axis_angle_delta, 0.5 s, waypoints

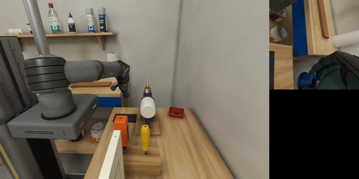R 341 202 168, 34 22 -91, -55 84 0, 24, tips 13 21 104, 18 57 105, 4 57 105. Base. Camera 452 -501 486, -8 92 -38, 100 7 -2

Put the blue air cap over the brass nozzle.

position: 8.1 -0.7 9.1; rotation: -0.02 0.01 -1.00 11.8; gripper: 0.9; thumb: 0.1 0.9 -0.2; index: 0.0 -0.7 -0.2; middle: 0.0 -0.3 -0.1
base: 0.0 0.0 0.0
